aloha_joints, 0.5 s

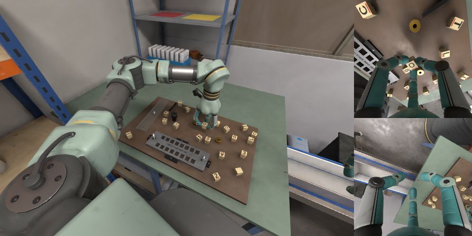R joints 107 43 -96 106 -114 113 112, 474 -214 1083, 0 0 -100, -5 100 0, 38, tips 0 -27 147, 23 14 147, -23 14 147. L joints 91 42 -91 99 -125 108 32, 516 224 983, 1 1 -100, 99 16 2, 19, tips 0 14 146, 17 -9 147, -17 -9 147. Torso joints 394. Base. Head 38 43. Camera 92 51 1434, 57 45 -69, 62 -79 0
[1.590, 0.736, -1.588, 1.734, -2.184, 1.894, 0.554, 0.14, 0.000, 0.014, 0.146, 0.017, -0.009, 0.147, -0.017, -0.009, 0.147, 1.874, 0.758, -1.668, 1.855, -1.981, 1.975, 1.960, 0.27, 0.000, -0.027, 0.147, 0.023, 0.014, 0.147, -0.023, 0.014, 0.147, 0.394, 0.000, 0.000, 0.000, 0.665, 0.753]

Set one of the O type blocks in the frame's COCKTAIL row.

[1.729, 1.086, -1.765, 2.144, -2.107, 1.790, -0.548, 0.03, 0.000, 0.012, 0.145, 0.011, -0.006, 0.144, -0.011, -0.006, 0.144, 1.875, 0.757, -1.668, 1.852, -1.982, 1.975, 1.959, 0.27, 0.000, -0.027, 0.147, 0.023, 0.014, 0.147, -0.023, 0.014, 0.147, 0.394, 0.000, 0.000, 0.000, 0.665, 0.753]
